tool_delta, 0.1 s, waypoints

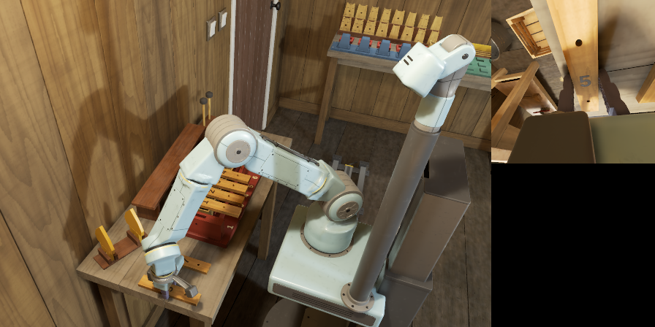R -171 966 623, 0 100 -1, 32 1 95, 33. Base. Camera 979, 3 62 78, 100 -5 0

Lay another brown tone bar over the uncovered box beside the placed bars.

R500500491500500500492 B500500500
